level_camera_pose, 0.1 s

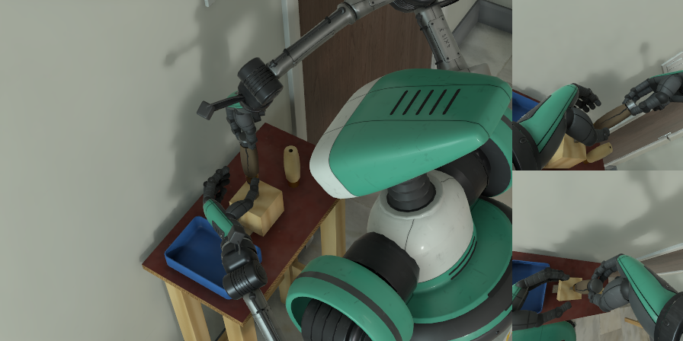R -127 1238 1071, 9 98 -15, -44 17 88, 21, tips 16 29 124, 24 66 125, 6 63 125, -10 40 61, -21 40 55. L -149 1304 1024, 42 0 91, 91 1 -42, 48, tips 15 -15 124, 21 -78 126, 4 -79 125, -12 -79 122, -27 -81 109. Base. Camera 1493, -7 78 62, 100 9 0
R468810518509598485456517588021t500500500i500500500m500500500r500500500l500500500 L463826506542500591591501458048t500500500i500500500m500500500r500500500l500500500 B500500500

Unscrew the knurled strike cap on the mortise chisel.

R468809517515598490420518558006t501524492i498486496m500490496r500500497l500500498 Lm500499500
